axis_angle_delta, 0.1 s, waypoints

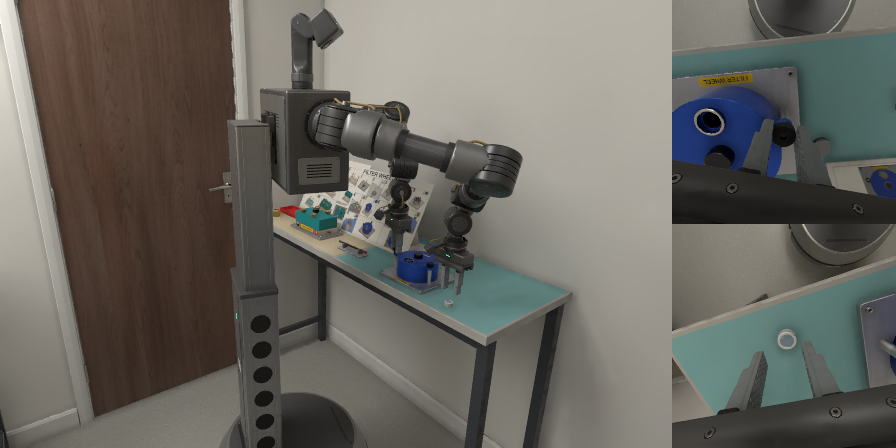R 421 -289 62, 0 -1 -100, -21 98 -1, 39. L 381 -12 92, 0 0 -100, 3 100 0, 24. Base. Camera -313 -1297 639, 33 89 -30, 94 -34 1

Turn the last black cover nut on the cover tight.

right position: 0.0 0.1 0.1
left position: 0.0 0.0 0.1; rotation: 0.00 0.00 1.00 30.5; gripper: 3.2
base: 0.0 0.0 0.0
